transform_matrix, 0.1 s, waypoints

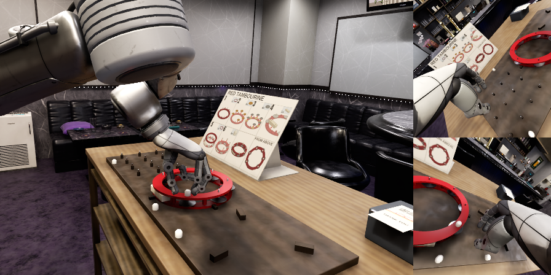R 540 -188 95, 1 0 -100, 94 -34 0, 28, tips 15 29 135, 26 73 136, 7 72 135, -11 43 71. L 560 276 192, 0 0 -100, -94 35 0, 36, tips 14 -25 134, 26 -77 136, 7 -76 135, -11 -43 71. Camera 283 -794 376, 44 87 -24, 89 -45 3
right matrix: 0.344 0.939 0.006 0.540 0.939 -0.344 0.005 -0.188 0.006 0.004 -1.000 0.095; gripper: 0.028; thumb: 0.015 0.029 0.135; index: 0.026 0.073 0.136; middle: 0.007 0.072 0.135; ring: -0.011 0.043 0.071
left matrix: -0.346 -0.938 0.003 0.560 -0.938 0.346 0.002 0.276 -0.003 -0.002 -1.000 0.192; gripper: 0.036; thumb: 0.014 -0.025 0.134; index: 0.026 -0.077 0.136; middle: 0.007 -0.076 0.135; ring: -0.011 -0.043 0.071

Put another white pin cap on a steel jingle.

right matrix: 0.357 0.934 0.005 0.524 0.934 -0.357 -0.004 -0.215 -0.002 0.006 -1.000 0.093; gripper: 0.027; thumb: 0.015 0.028 0.134
left matrix: -0.331 -0.944 0.007 0.560 -0.944 0.331 0.002 0.276 -0.004 -0.006 -1.000 0.192; gripper: 0.037; thumb: 0.014 -0.024 0.134
